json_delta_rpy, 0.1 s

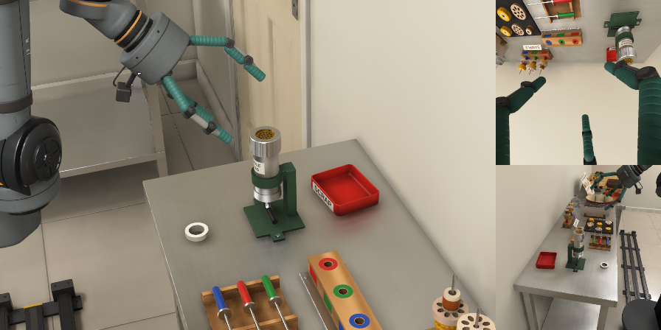R 487 -4 342, 66 -19 -72, -38 74 -55, 128. Camera 230 -1125 1031, 20 80 -57, 96 -27 -5

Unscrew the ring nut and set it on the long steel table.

{"arm": {"position": {"x": 5.8, "y": 7.9, "z": -2.5}, "rotation": {"roll": 9.0, "pitch": -1.6, "yaw": -7.8}}}
